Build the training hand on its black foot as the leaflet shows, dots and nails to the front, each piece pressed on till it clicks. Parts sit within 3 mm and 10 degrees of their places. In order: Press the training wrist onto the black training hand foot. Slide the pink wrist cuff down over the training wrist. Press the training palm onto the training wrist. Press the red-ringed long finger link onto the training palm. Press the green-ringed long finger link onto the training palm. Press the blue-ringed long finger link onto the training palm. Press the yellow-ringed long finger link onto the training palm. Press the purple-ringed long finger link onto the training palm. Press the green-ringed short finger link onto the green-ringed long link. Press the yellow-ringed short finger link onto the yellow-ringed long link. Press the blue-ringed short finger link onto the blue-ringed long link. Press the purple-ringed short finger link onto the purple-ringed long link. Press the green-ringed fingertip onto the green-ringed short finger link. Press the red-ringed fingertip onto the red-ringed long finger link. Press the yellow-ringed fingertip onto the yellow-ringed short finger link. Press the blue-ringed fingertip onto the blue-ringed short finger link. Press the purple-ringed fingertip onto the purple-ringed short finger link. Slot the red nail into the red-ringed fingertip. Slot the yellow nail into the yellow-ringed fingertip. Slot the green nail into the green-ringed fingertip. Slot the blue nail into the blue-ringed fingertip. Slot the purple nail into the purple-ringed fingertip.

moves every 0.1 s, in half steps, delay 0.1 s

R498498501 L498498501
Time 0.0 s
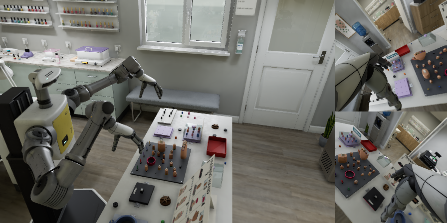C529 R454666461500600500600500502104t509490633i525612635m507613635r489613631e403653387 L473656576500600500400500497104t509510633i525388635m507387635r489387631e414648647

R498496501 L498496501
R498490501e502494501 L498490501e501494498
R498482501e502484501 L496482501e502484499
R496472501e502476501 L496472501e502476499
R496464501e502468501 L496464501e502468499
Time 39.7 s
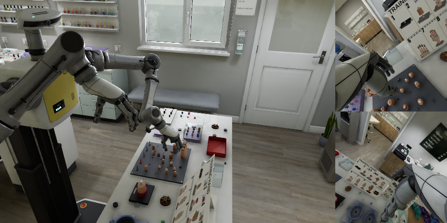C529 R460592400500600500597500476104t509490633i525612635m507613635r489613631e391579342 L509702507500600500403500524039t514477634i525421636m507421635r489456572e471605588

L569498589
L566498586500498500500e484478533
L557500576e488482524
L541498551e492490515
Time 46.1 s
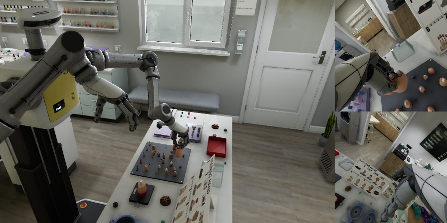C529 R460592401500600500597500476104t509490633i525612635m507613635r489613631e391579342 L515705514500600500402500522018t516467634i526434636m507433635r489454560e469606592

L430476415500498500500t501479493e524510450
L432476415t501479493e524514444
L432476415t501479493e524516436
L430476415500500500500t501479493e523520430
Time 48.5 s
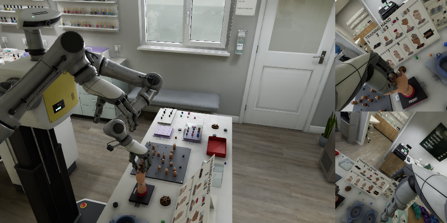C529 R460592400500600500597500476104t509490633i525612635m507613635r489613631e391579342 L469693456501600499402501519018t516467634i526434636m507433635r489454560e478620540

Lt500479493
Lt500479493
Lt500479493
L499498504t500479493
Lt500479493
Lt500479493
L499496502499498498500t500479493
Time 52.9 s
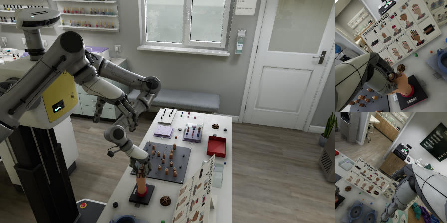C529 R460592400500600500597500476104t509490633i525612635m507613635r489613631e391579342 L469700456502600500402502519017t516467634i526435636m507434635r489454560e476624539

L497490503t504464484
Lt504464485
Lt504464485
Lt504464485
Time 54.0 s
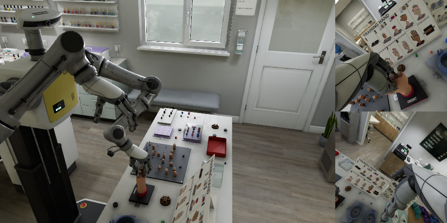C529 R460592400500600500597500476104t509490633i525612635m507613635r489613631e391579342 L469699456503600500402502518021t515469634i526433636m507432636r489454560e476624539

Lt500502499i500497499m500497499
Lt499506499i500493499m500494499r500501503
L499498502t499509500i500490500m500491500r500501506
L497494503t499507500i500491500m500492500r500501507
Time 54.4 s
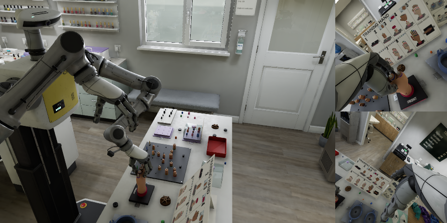C529 R460592400500600500597500476104t509490633i525612635m507613635r489613631e391579342 L469700456502600500402502518026t515471633i526430635m507429635r489454561e476624539

L497484503r500501506
L499462502t500500501r500501505e510472499
L501440504t500498501i500502500m499502500r500501504e513460501
L505434511500496500500t501495500i500505500m499504500e515456508
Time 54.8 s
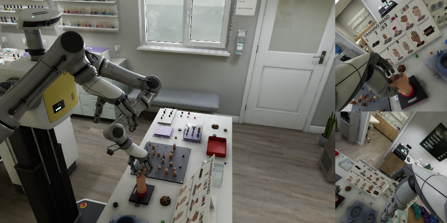C529 R460592400500600500597500476104t509490633i525612635m507613635r489613631e391579342 L469695456503600500402502518041t514478634i526421635m507421635r489456569e478620539

L509444525500490500500t501494500
L523474548500480500500i500504500m500504500
L538504571501470502500t500497500i499502500m500501500
L547530591501462502500t501486496i499507498m500507498r500500498e493518568
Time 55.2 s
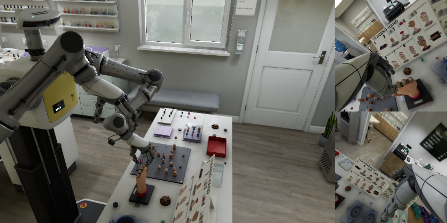C529 R460592400500600500597500476104t509490633i525612635m507613635r489613631e391579342 L473686462502600500400502508029t515472634i526426635m506426635r489456571e479617547

L553540600498458501500t500499500i500501500m500502500r500501500e490518571
L555546603500456500500t500492498i500504499m500504499r500500499e486522572
L555548603500454500500t499507502i500497501m500498501r500500501e483522569
L555546603500454500500r500500501e480520565
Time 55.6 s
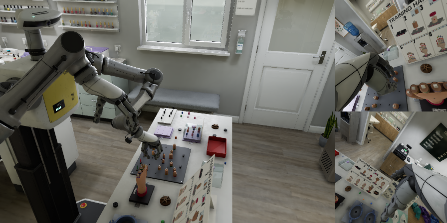C529 R460592400500600500597500476104t509490633i525612635m507613635r489613631e391579342 L484695482501600500402501479019t516465633i525430635m506430634r489457570e476621562

L554546602500456500500m500498501e479518561
L555546603500456500500e480516555
L555546603500456500500e480512551
L555546603500456500500e479514545
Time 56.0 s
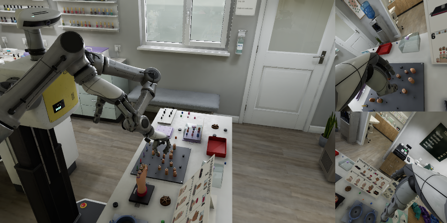C529 R460592400500600500597500476104t509490633i525612635m507613635r489613631e391579342 L495705503500600500414500449027t515471634i525428635m506428635r489457571e472624575

L551546598500456500500e481514536
L543546582499464498500e484516525
L531542560501474498500
L515530531
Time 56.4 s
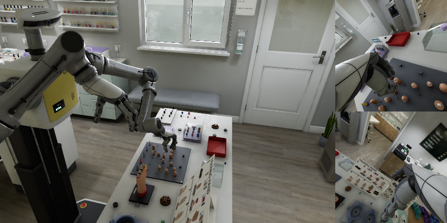C529 R460592401500600500597500476104t509490633i525612635m507613635r489613631e391579342 L505715522500600499432499427027t515471634i525428635m506428635r489457571e468627581

L505516509500496500500
L498506501
hold
hold
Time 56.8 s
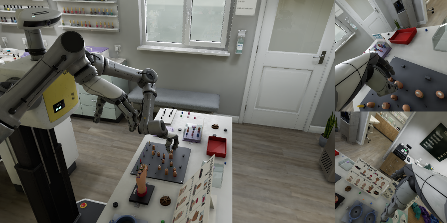C529 R460592400500600500597500476104t509490633i525612635m507613635r489613631e391579342 L507718524500600500435499424027t515471634i525428635m506428635r489457571e468629581

hold
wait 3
L498500501
L498506501
L496522501
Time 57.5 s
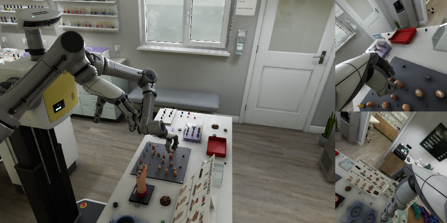C529 R460592400500600500597500476104t509490633i525612635m507613635r489613631e391579342 L507718524500600500435500424027t515471634i525428635m506428635r489457571e467629581

L496538501
L497540503
L498532501
L498518501
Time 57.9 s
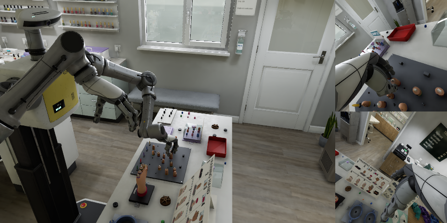C529 R460592400500600500597500476104t509490633i525612635m507613635r489613631e391579342 L506725524499600500435500424027t515471634i525428635m506428635r489457571e466633579

L498508501
Le504498493
hold
L499498502
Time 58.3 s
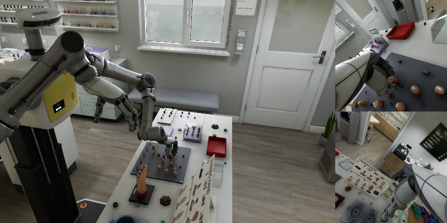C529 R460592400500600500597500476104t509490633i525612635m507613635r489613631e391579342 L506728524500600500435500424027t515471634i525428635m506428635r489457571e466634578

Lt500497500i500501500m500501500
Lt501494500i500504500m500504500
hold
Lt501495500i500504500m500504500
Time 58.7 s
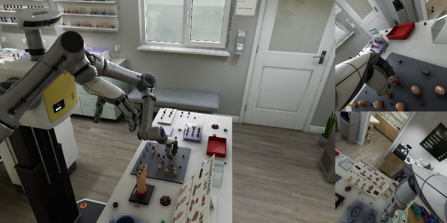C529 R460592400500600500597500476104t509490633i525612635m507613635r489613631e391579342 L506728524500600500435500424024t515469634i525429635m506429635r489457571e466634578

Lt501496500i500504500m500504500
Lt501496500i500504500m500505500
Lt500501500i500505500m500499500
Lt500498500i500501500m500501500
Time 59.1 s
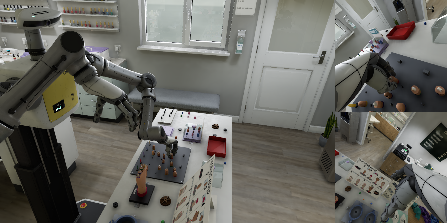C529 R460592400500600500597500476104t509490633i525612635m507613635r489613631e391579342 L506728524500600500435500424015t516465635i525434636m507433636r489457571e466634578

Lt501493498i500501499m500503498r500500499
Lt501491498r500500497
Lt501493498i500502499
L498496501r500500497
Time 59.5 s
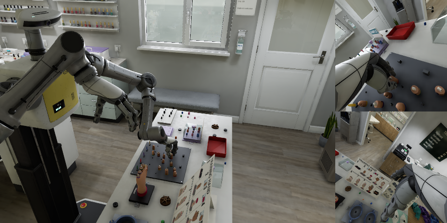C529 R460592400500600500597500476104t509490633i525612635m507613635r489613631e391579342 L506728524500600500435500424014t516464634i526434635m507433635r489457569e466634578

L498494501i499503499m500504499r500500497
L498488501r500500497
L499482502
L499472502r500499498
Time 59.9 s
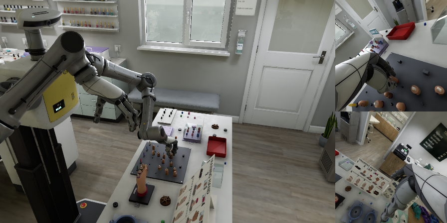C529 R460592400500600500597500476104t509490633i525612635m507613635r489613631e391579342 L506727524500600500435499424014t516464634i525434635m507433635r489457566e466633579

L499468502i500503500
L498472501
L500482500r500499499
L500490500
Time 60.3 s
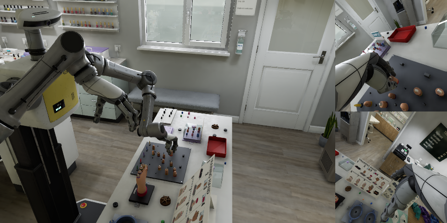C529 R460592400500600500597500476104t509490633i525612635m507613635r489613631e391579342 L506721524500600500435500424014t516464634i526434636m507433635r489456564e467631580

hold
hold
hold
L495494497500504500500
L489490489500508500500
